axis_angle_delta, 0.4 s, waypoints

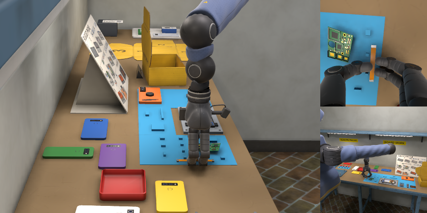R 699 -90 1, 0 0 -100, -27 96 0, 4, tips 0 -14 157, 15 13 159, -15 12 159. Base. Camera 514 1229 622, 20 -92 -33, -97 -22 3

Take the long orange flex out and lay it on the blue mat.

position: 0.1 -0.3 -0.1; gripper: 2.4; thumb: 0.0 -1.1 0.3; index: 0.0 1.0 0.1; middle: 0.0 0.9 0.1
base: 0.0 0.0 0.0
